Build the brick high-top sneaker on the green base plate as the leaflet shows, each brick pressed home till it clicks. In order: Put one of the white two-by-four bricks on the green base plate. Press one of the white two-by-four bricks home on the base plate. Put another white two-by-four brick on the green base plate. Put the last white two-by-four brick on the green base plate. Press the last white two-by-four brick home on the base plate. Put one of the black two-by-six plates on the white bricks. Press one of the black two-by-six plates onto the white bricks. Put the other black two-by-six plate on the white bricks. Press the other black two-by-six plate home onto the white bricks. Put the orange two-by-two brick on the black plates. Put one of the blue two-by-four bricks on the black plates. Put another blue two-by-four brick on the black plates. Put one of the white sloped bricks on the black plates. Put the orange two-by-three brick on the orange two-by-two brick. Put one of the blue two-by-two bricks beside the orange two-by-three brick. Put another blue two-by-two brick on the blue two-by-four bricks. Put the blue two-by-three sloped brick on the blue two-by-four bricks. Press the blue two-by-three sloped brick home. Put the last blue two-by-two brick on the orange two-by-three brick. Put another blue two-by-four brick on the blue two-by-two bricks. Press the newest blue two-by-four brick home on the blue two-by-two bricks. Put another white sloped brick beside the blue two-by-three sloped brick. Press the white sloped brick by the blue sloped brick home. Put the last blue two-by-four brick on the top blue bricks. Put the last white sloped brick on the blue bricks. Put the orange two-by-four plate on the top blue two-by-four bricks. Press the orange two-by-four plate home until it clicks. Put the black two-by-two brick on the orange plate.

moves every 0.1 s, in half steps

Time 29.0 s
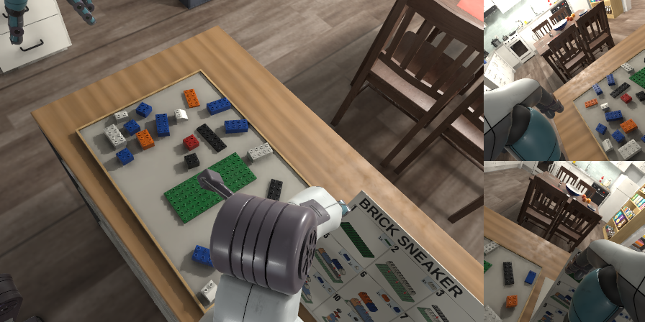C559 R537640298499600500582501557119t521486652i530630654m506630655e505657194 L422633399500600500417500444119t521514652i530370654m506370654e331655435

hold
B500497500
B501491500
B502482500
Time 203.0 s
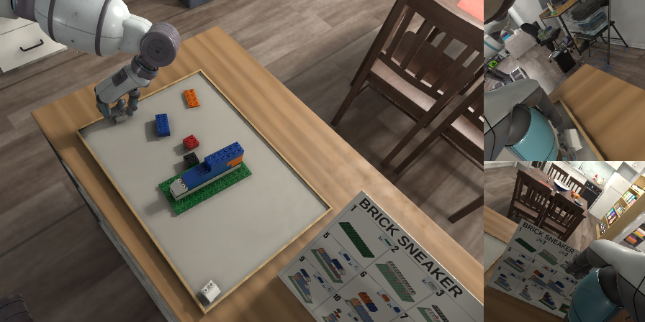C559 R554623246499600500582501557119t521486652i530630654m506630655e505648154 L443704401497600499588503547011t521464652i523419654m509447589e364629417

L524476480500480500500m500500496
L545470466499462502500i503524492m500500496e523484491
L563458451497446501500m500500496e530478489
L577452441498436499500e530480489
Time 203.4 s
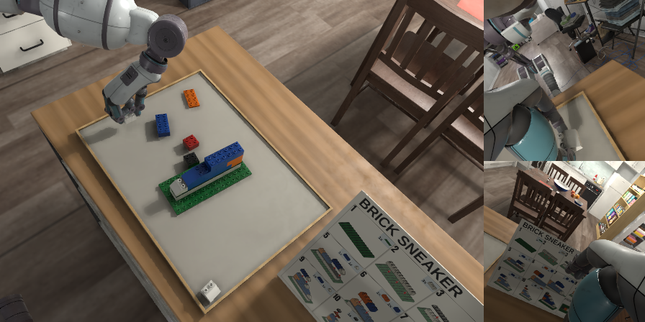C559 R554623246499600500582501557119t521486652i530630654m506630655e505647154 L452697394497600498573504569011t521465653i523419655m509446584e369625416

L581452434498430499500i504523492m500500496e524482490
L583456431498426499500e518482491
L583460431499426497500e509498497
L584466434499426497500m500498499e504508501
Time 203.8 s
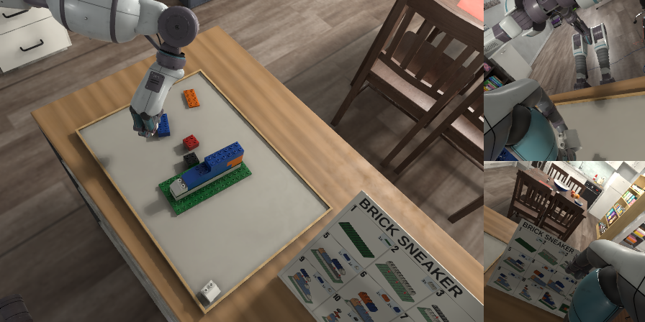C559 R554623246499600500582501557119t521486652i530630654m506630655e505647154 L469688380498600498529503596011t521465653i523419654m509446580e374622413

L584470434498426496500e500502500
L583476431498426496500e502506501
L582480430498428496500e504496498
L578486435498432496500e507482493
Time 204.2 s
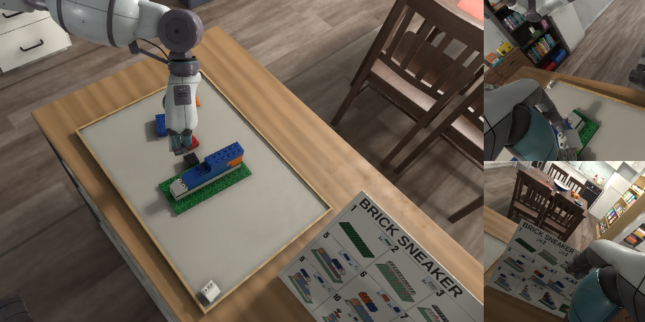C559 R554623246499600500582501557119t521486652i530630654m506630655e505647154 L487682366499600498476502597012t521465653i523419654m509444579e377622412

L571492442499438494500e508468488
L554494457499452494500e505468489
L534502472499470494500e503478492
L517520490499486494500
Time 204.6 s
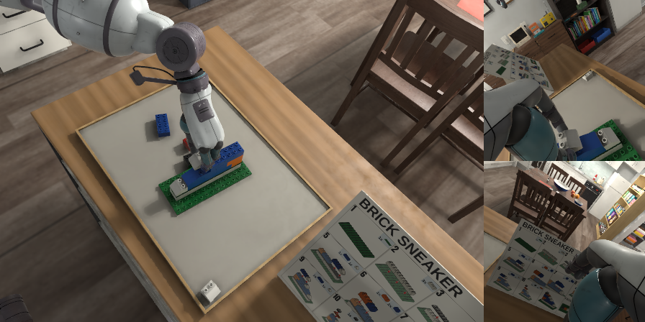C559 R554623246499600500582501557119t521486652i530630654m506630655e505647154 L499681356501600497444502583012t521465653i523419654m509444579e380615410

L507538500
L504538505
L503528502
L500512500
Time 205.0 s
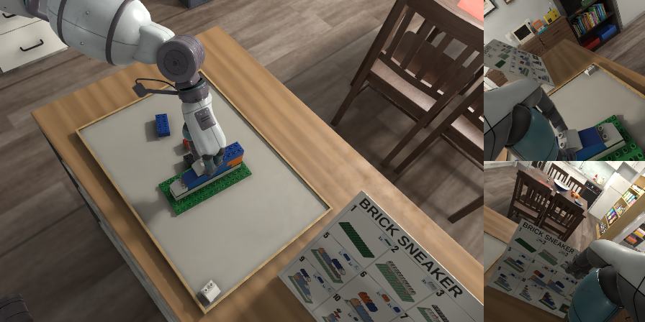C559 R554623246499600500582501557119t521486652i530630654m506630655e505648154 L500688356502600497442504582012t521465653i523420654m509444579e380619411

L498506499
hold
hold
L500502500
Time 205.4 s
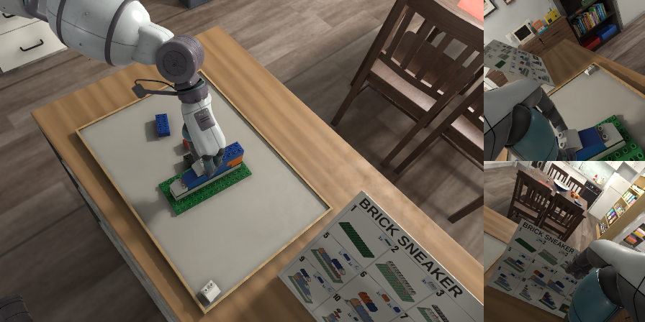C559 R553623246499600500582501557119t521486652i530630654m506630655e505647154 L500688356503600497442504582012t521465653i523420654m509444579e380619411

L500496500499498502500
L503496499499496502500e501486496
L504496501500494500500e501486496
L503502502t504475492m500500499
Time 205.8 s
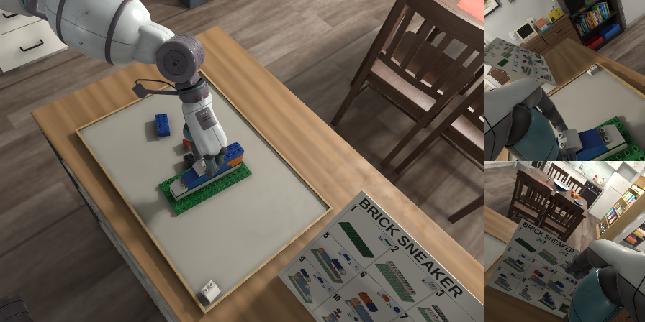C559 R554623246499600500582501557119t521486652i530630654m506630655e505648154 L501687356502600497440504580013t521465653i523420654m509444579e380617410

L502508501500496500500
L502506501500496500500
L500504500500496500500
L500504500500502500500
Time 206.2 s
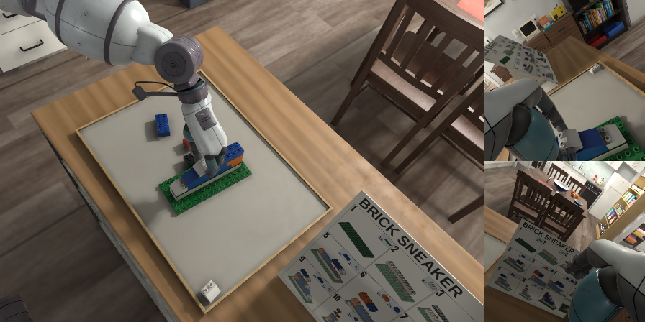C559 R553623246499600500582501557119t521486652i530630654m506630655e505648154 L501688356502600497438504578012t522465653i523419654m509444578e380617410

L499504502500508500500
L499510502
L500514500500498500500
L500520500
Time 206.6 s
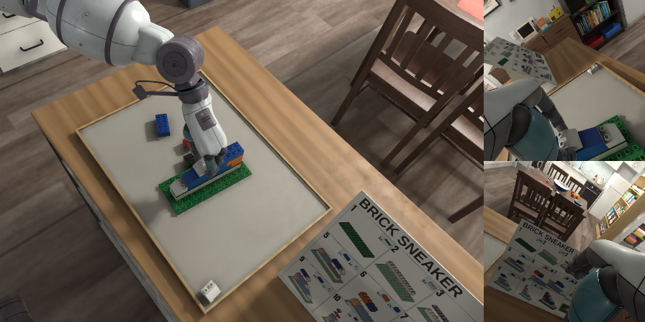C559 R553623246499600500582501557119t521486652i530630654m506630655e505648154 L501688356503600497439504579012t522464652i523419654m509444578e380618410

L500526500
L500526500
L500526500t503477493
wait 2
L500520500t501488497i501512497
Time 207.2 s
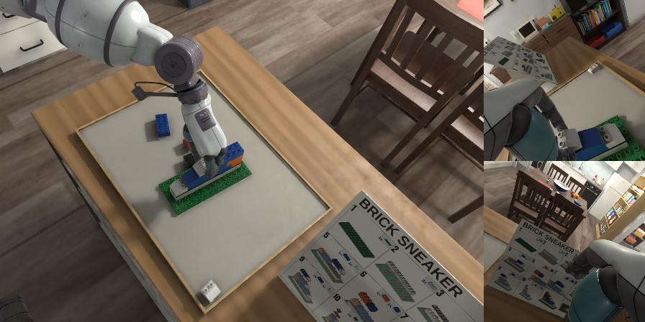C559 R553623246499600500582501557119t521486652i530630654m506630655e505648154 L501688356503600497439504579012t521464652i523419654m509444578e380619411

L500514500t501500500i500500501e500500500
L502510501t500501500i500499500e501496498
L500506500
L500496500t500501500i500500499
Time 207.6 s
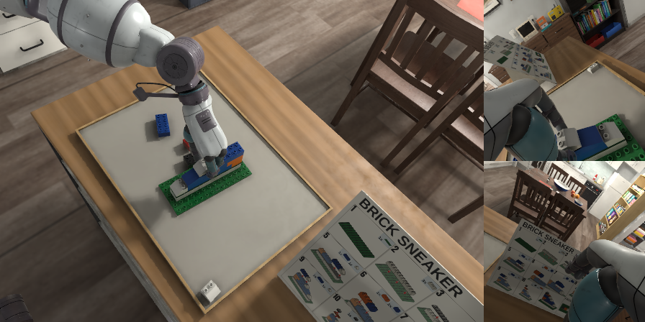C559 R554623246499600500582501557119t521486652i530630654m506630655e505648154 L501689356502600497439504579016t521467652i523417654m509444578e380618410

L500488500i500499500
L500468500t500502500i500498500
L503454495t500502500i500497500
L516466477i500498500m500500501e519478486
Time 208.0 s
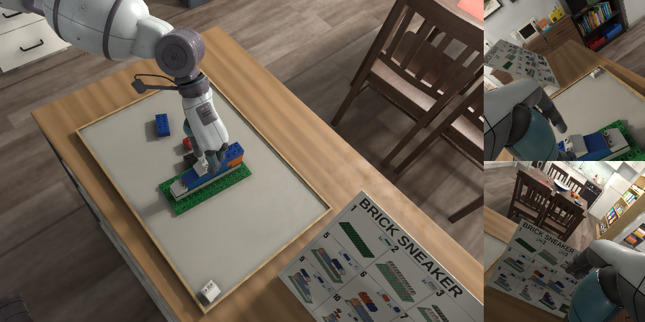C559 R553623246499600500582501557119t521486652i530630654m506630655e505648154 L501682356502600497439504579019t521469652i523415654m509444578e380616410

L528490459t501502500m500501507e538482480
L525506466m500502509
L511512488i499499500m500502509
L500516500t500501500m499500507
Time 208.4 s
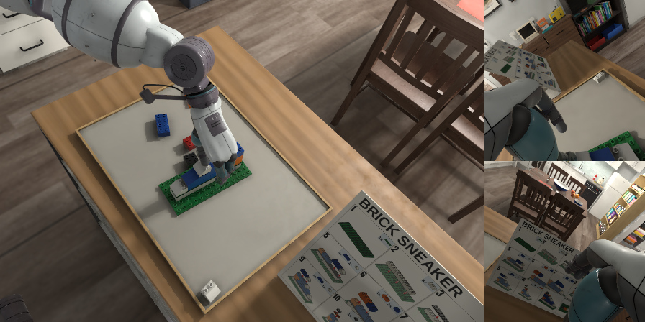C559 R554623246499600500582501557119t521486652i530630654m506630655e505648154 L506683350502600497439503579019t522470652i522414654m509447588e385614407

L496518502t500501501m499499505
L497520501t500502501m500499503
L500524500t500504501
L503526499t500505501
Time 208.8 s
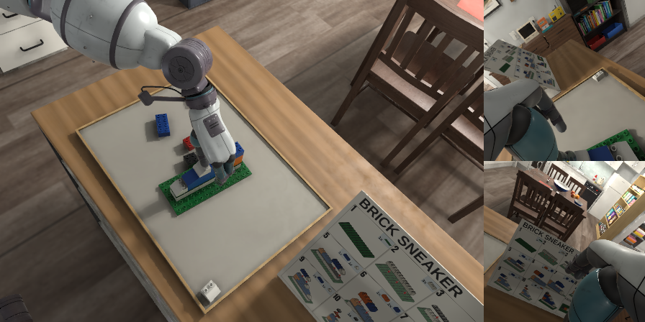C559 R553623246499600500582501557119t521486652i530630654m506630655e505648154 L505684350502600498439503579019t521469652i522413654m509446592e385615407

L503530499
L501530503t501505502
L497530508
L498530506t501505502
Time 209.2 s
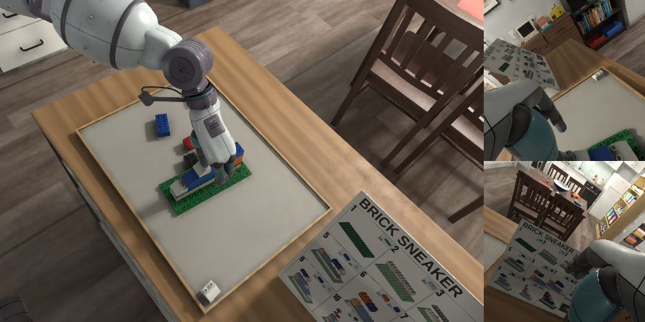C559 R553623246499600500582501557119t521486652i530630654m506630655e505648154 L505684350502600499439502579018t521468652i522413654m509446592e386615407

L502528501t501507502
L501522498t501508502e499504502
L499514502t501508502e498506503
L498504503t501508502e494508505
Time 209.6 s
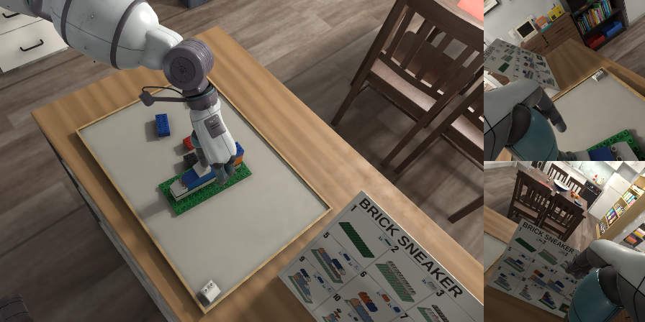C559 R553623246499600500582501557119t521486652i530630654m506630655e505648154 L505684350502600498439502579020t521470653i522413654m509446592e386614407

L500492507t501510501i500498500e492504504
L502478518t501509501e494496501
L504470527t500507500m500500501e493498503
L504476519t500499499
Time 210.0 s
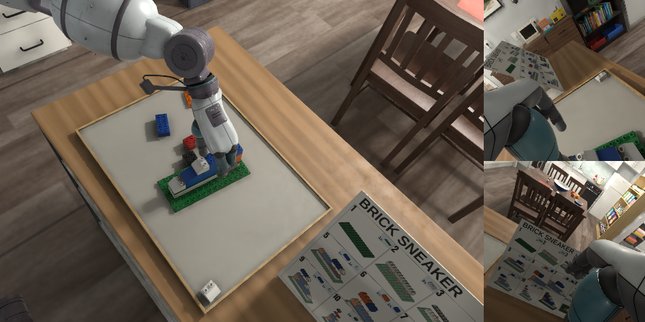C559 R554623246499600500582501557119t521486652i530630654m506630655e505647154 L506679354502600497439504579031t522480654i522411654m509446592e384613407

Lt499495499
Lt499494499
hold
L499500502500498500500
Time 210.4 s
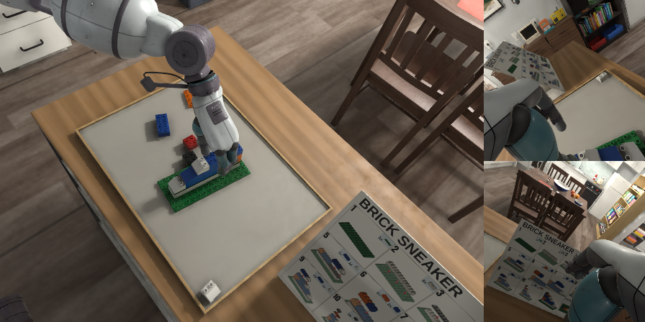C559 R554623246499600500582501557119t521486652i530630654m506630655e505647154 L506679354502600497439504579025t521474653i522411654m509446593e384614407

L488500514500490500500
L476502532500478500500e454502517
L456506557500460500500e419500527
L437512581500444500500e391502532
